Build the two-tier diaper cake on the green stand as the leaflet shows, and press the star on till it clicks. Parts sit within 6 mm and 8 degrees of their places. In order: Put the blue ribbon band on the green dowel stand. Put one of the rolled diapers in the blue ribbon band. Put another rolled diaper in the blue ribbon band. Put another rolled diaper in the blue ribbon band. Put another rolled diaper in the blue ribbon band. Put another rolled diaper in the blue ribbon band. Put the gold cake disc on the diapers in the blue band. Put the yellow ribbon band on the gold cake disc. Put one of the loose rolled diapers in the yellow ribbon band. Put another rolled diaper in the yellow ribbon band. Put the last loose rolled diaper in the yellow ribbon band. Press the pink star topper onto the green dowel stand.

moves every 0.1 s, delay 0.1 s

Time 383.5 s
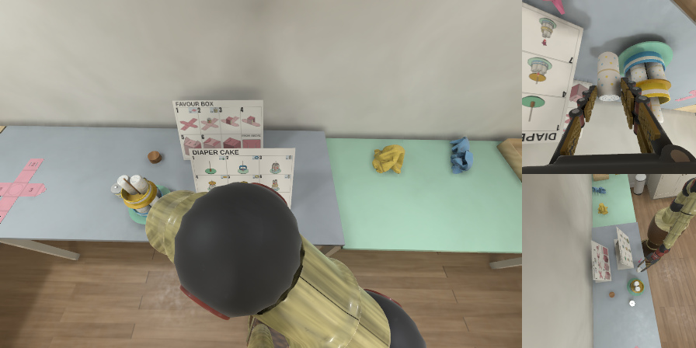C559 R422679330465573559414500449043e501543259

B493504500
B485509500
R499498497500500500500 B477514500
B470518500
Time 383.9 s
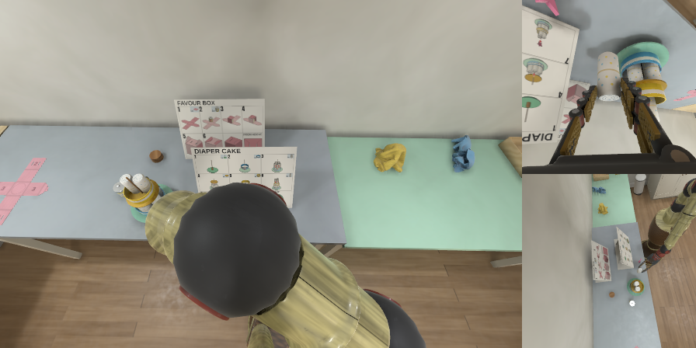C559 R421679329465573559414500449043e500544259

B465521500
B462523500
B461524500
B462523500
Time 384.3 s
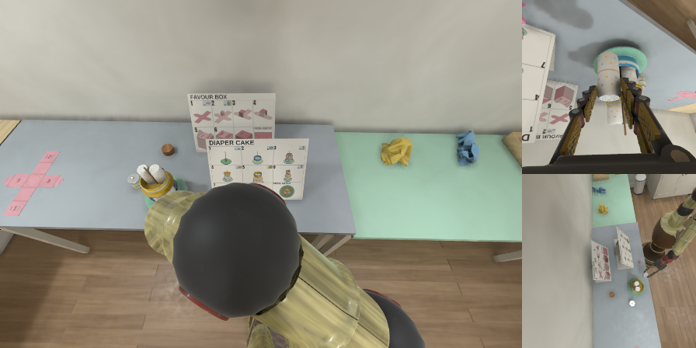C559 R421679330465573559414500449043e503543261

B466520501
B471517501
B478514500
B486509500
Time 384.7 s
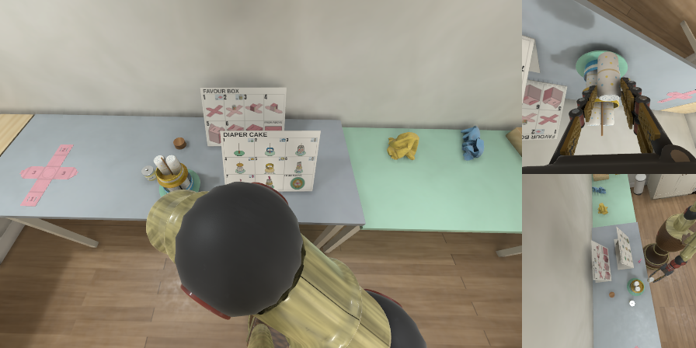C559 R422679330466573559414500449043e503543261

hold
hold
hold
hold
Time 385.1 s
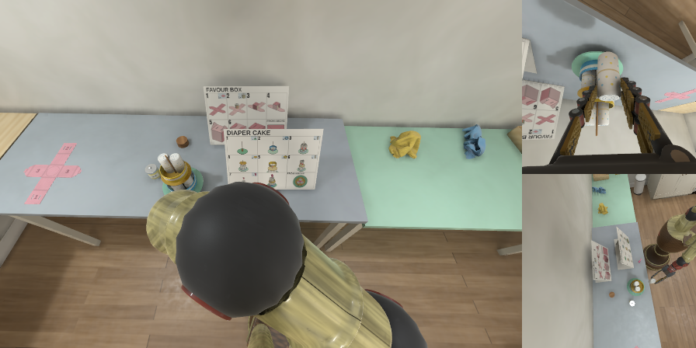C559 R422679330465573559414500449043e502543259

hold
hold
hold
hold
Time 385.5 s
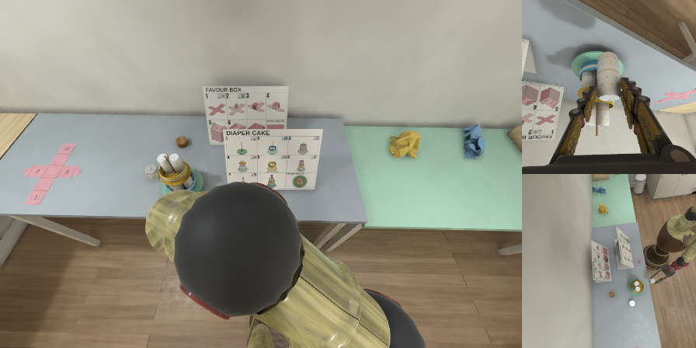C559 R422679330465573559414500449043e501543259

R501497500
R499490503500501500500
R497480508500503500500
R494469514500507500500
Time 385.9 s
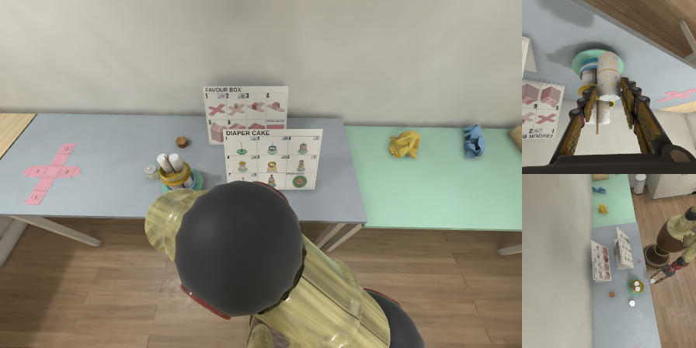C559 R421677331466573559414500450043e501543259

R493461518500510500500
R491456521500512500500
R491456522501513500500
R491457525501513500500
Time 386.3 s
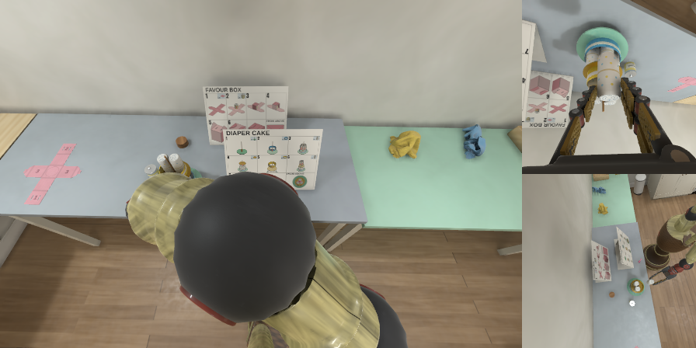C559 R417662339474574563407500463043e503538259

R490459526501513500500
R491463526500511500500
R493469523500509500500
R494475518501506501500
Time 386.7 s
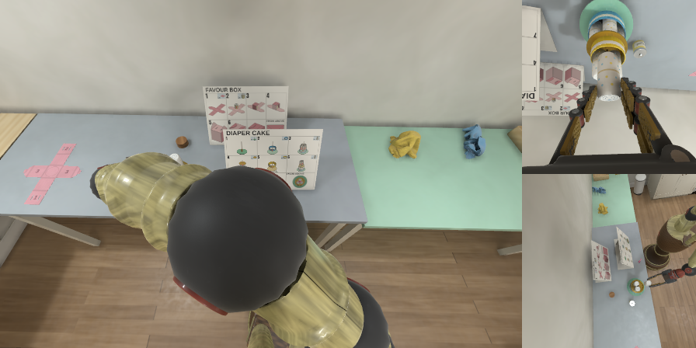C559 R413646351486574566402500479043e502538260

R496481513501503501500
R499490506
hold
R501498499501501500500
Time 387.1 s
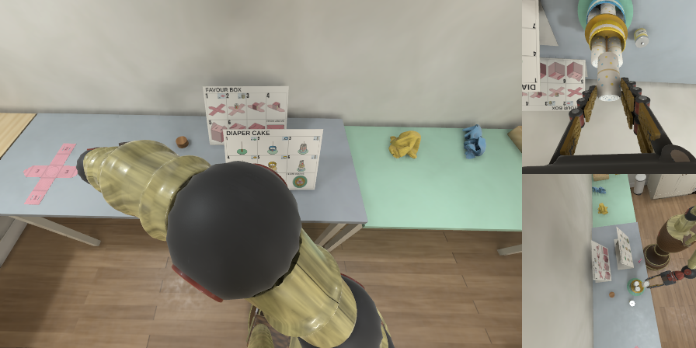C559 R412641355488574567402500483043e501539261

hold
R500498498
R500499499
R500504503
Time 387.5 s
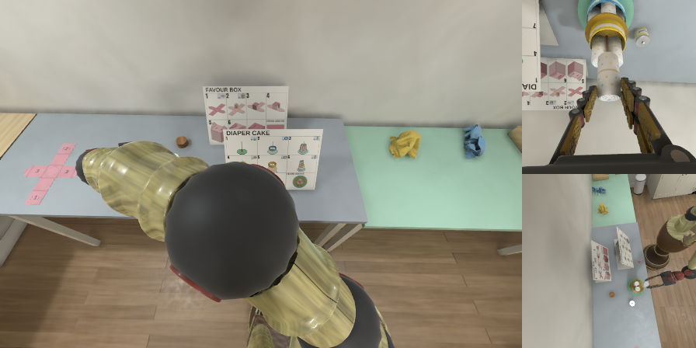C559 R411641356489573567401500484043e500539262

R499511507
R499518507
R499523505
R499527502
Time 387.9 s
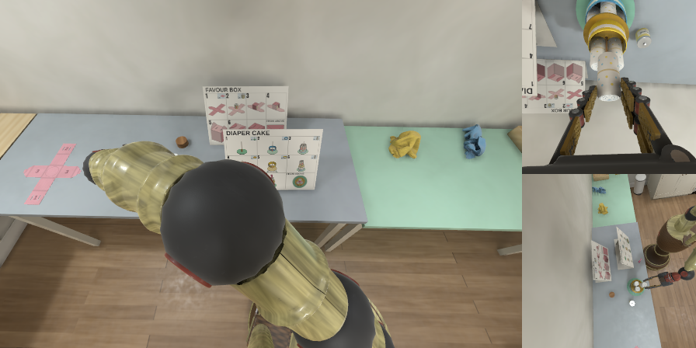C559 R411646358489573567401500484043e498542264

R500530499
R501532498
R501532498
R501528498
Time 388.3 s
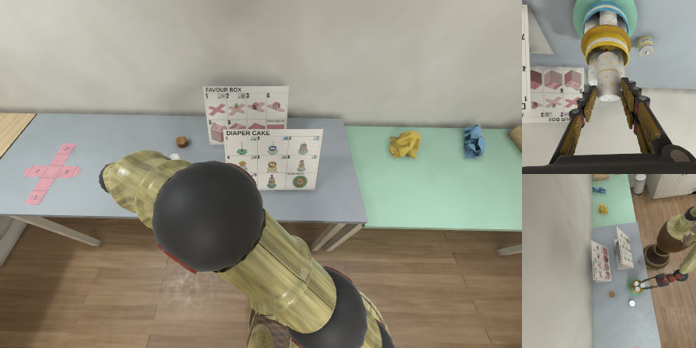C559 R410660359489573567401500484043e493547267

R501523498
R501516498
R501512498
R501506498
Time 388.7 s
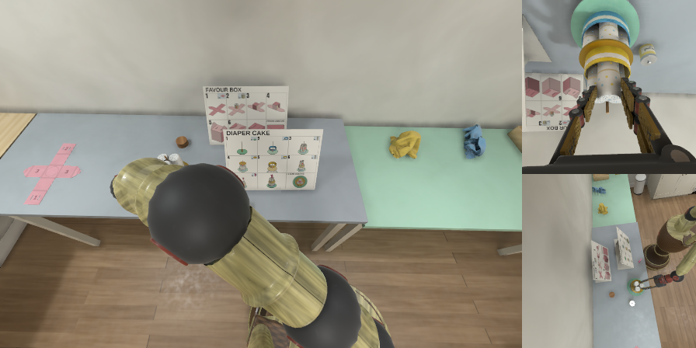C559 R411670359489573567401500484043e489551269

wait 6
R501499498500500500515
R501499498500500500509
hold
hold
hold
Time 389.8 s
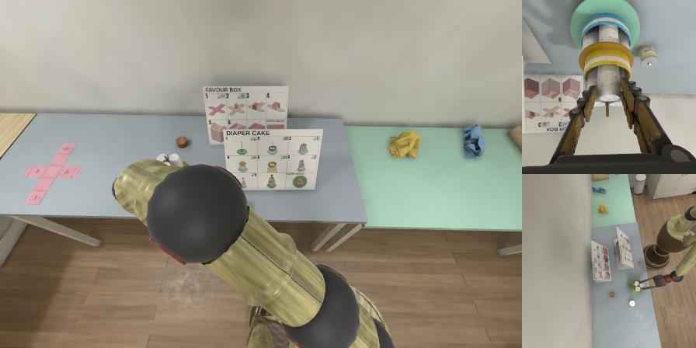C559 R410671359489573568401500484043e488552270

hold
hold
hold
hold
hold
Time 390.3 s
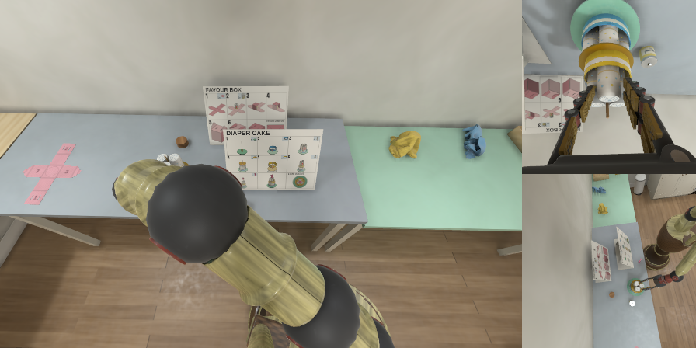C559 R411671359489573567401500484052e489552270

R503489490
R505480481
R509473473500499500500
R515477471500498500484
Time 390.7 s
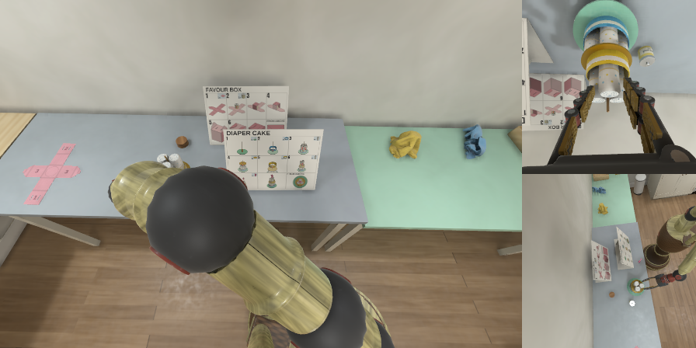C559 R412666354489573567401500483052e491549267

R527492476500496500500
R539510482499494499500
R547522487499493499500
R549525489498492499500
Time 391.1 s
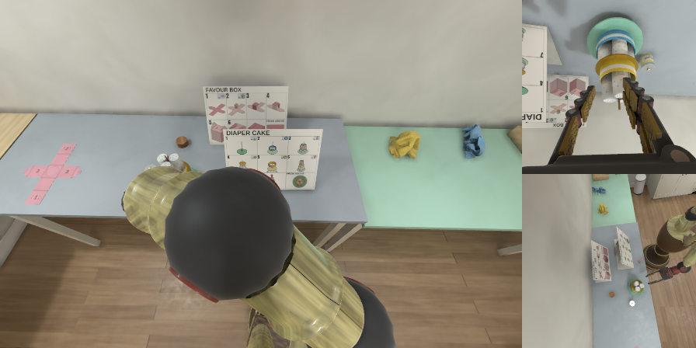C559 R424666346484573566403500476047e499541262

R550527489498492499500
R550527488498491499500
R550528488498491499500
R549527490498491499500
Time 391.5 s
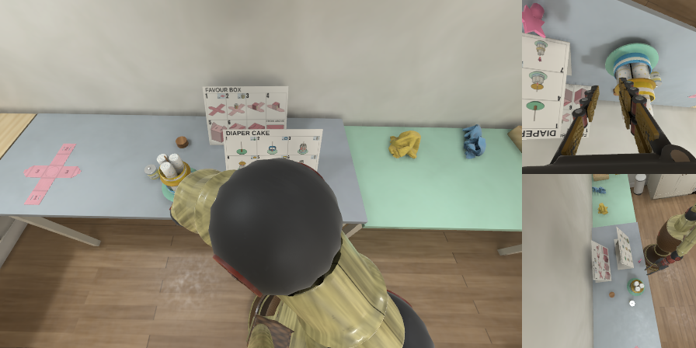C559 R441676342478575563406500466036e509539262

R549526492498490499500
R548524493498488499500
R543518495498488499500
R537512497499488499500
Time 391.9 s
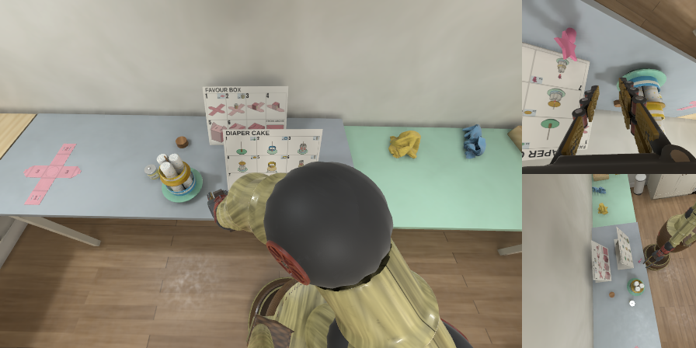C559 R464688339468577555413500451036e520542264

R533509499500488498500
R534510499500487498500
R534510501500487499500
R533510501499489500500
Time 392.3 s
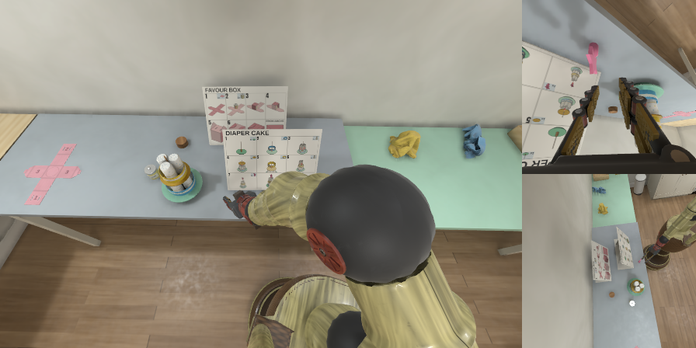C559 R477693339460578549423500436036e530545266

R528510501499492500500
R520507501500496499500
hold
R502499498
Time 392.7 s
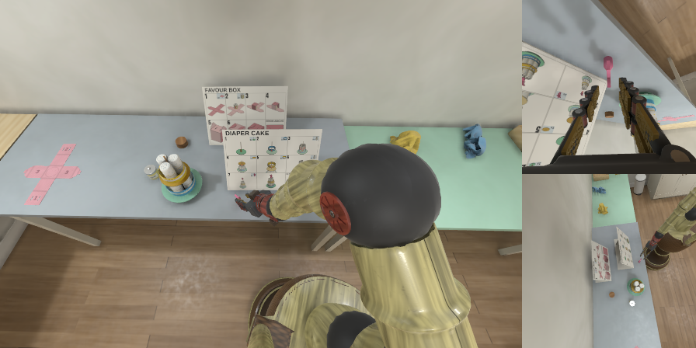C559 R487697340456578544430500429036e535546272

Re497500508
hold
hold
hold
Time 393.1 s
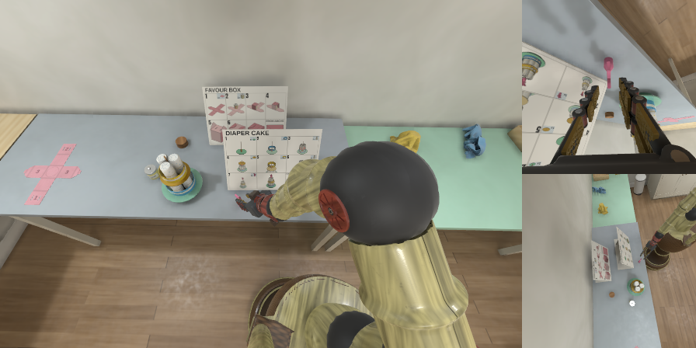C559 R487697340456578544430500429036e535546273

hold
R498506501
R495514504
R492519507
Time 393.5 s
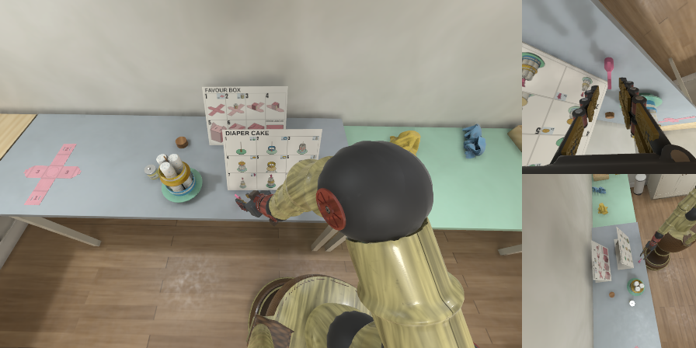C559 R487699341456578544429500429036e534547274

R491519509
R492518507
R493515507501500501464
R494511505
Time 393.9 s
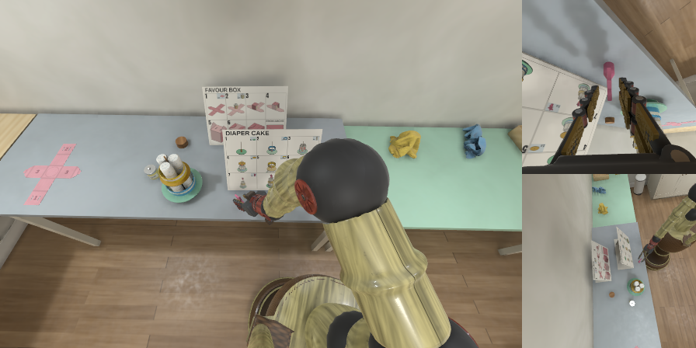C559 R483708344456579544430500429036e530554281

R495509504
R496504503
hold
hold
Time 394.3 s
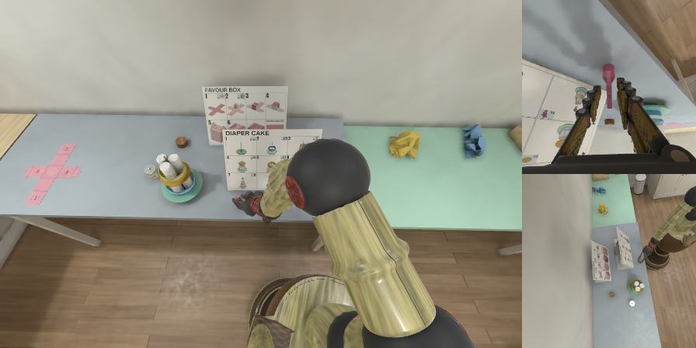C559 R481712346456578544430500429025e527558285

hold
hold
hold
R500486499
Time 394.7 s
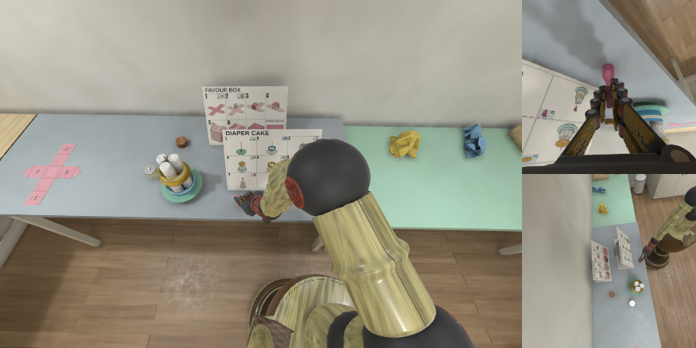C559 R481712346456578544430500429007e527558285

R498472500500499500500
R488458503500495500500
R478454506500492500500
R469454510500489500500
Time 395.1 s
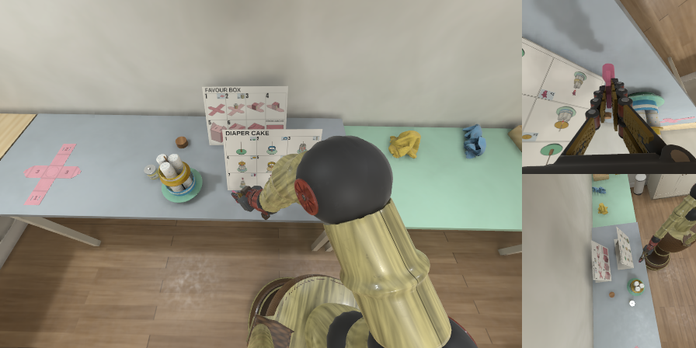C559 R477700347454578542433500426007e529551280

R463456512500487500500
R461458512499486500500
R461458512499487500500
R461458512500487500500
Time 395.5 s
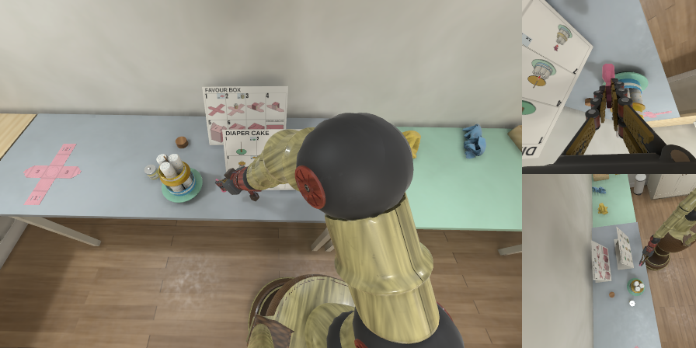C559 R463682352448579533446500416007e528541278

R460458512500487501500
R459459512500487501500
R460460512500487501500
R461459512500487500500
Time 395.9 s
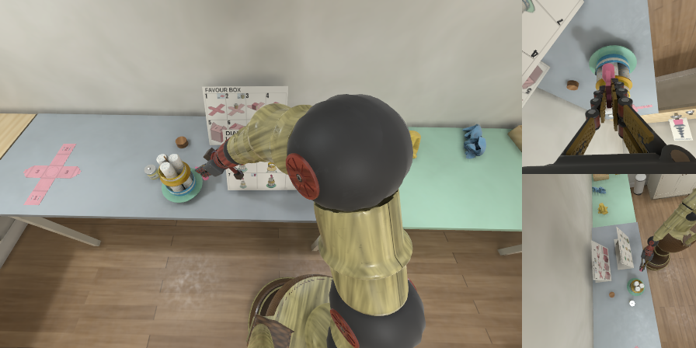C559 R446666358442578523463500407007e525536278

R461459512500487500500
R461459512501488500500
R460461512501488501500
R460462512500488501500
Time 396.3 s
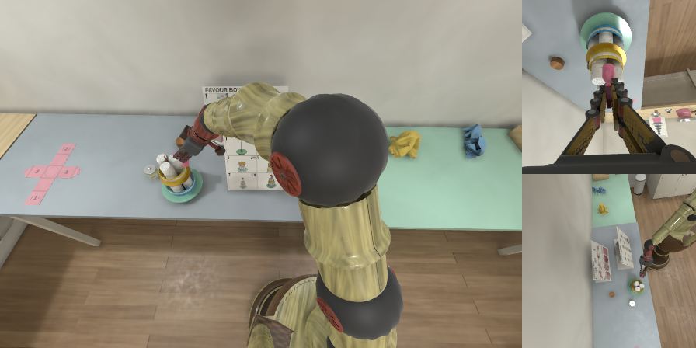C559 R429650363440579513480500402007e522537280

R462465512500488501500
R467474510500489501500
R474486507501491501500
R484501503
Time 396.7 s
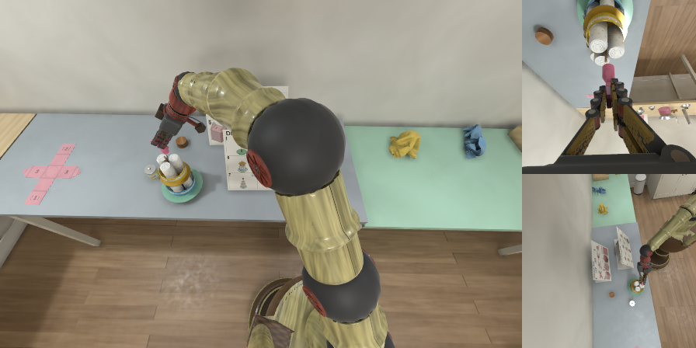C559 R414638368439579502497500400007e515543285

R493511501500498501500
R499510499
R501502499500500501500
hold
